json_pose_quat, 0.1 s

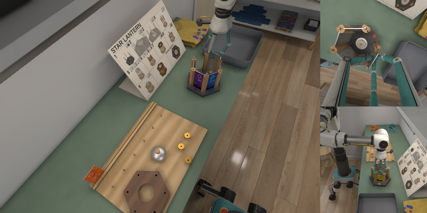R 449 -567 138, -1 -4 -100, -16 -99 4, 0, tips 0 -6 198, 4 3 199, -4 3 198. Base. Camera 312 67 706, 33 -41 -85, -86 -51 -8
{"arm": {"position": [0.449, -0.567, 0.138], "rotation": [0.020, 0.997, -0.079, -0.003], "gripper": 0.000, "thumb": [0.000, -0.006, 0.198], "index": [0.004, 0.003, 0.199], "middle": [-0.004, 0.003, 0.198]}, "base": [0.000, 0.000, 0.000]}

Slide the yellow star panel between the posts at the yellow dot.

{"arm": {"position": [0.449, -0.566, 0.114], "rotation": [0.020, 0.997, -0.077, -0.002], "gripper": 0.042, "thumb": [0.000, 0.018, 0.187], "index": [-0.028, -0.016, 0.179], "middle": [0.028, -0.016, 0.180]}}
